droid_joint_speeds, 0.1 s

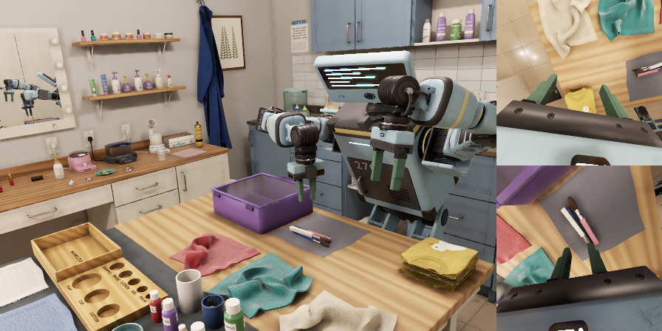R joints 137 14 -97 89 -74 87 3, 500 -13 155, 0 0 -100, -94 33 0, 31. L joints 149 43 -95 70 102 -101 -1, 602 334 311, 17 -3 -99, -49 -87 -6, 81. Torso joints 366. Base. Camera 1397 818 619, -60 -75 -27, -77 64 -7

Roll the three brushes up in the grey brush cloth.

[-0.03, 0.13, 0.00, 0.06, -0.04, 0.01, -0.25, 0.72, -0.14, -0.05, 0.12, 0.30, 0.06, 0.04, -0.32, 0.31, 0.000, 0.000, 0.000, 0.00]
